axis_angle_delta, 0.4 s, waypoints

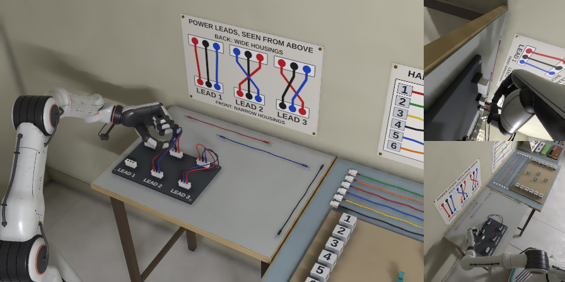R 663 217 846, 11 -93 -35, 99 12 -1, 0, tips 25 55 154, 27 74 157, 9 64 89, -14 61 79, -31 59 72. Base. Camera -66 -1007 2030, 45 62 -64, 78 -62 -6

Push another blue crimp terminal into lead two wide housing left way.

position: 0.1 -0.2 -0.1; thumb: 0.1 0.4 -0.2; index: 0.0 -0.4 -0.1; middle: 0.0 0.0 -0.1; ring: 0.0 0.0 0.0; little: 0.0 0.1 -0.1
base: 0.1 0.0 0.0
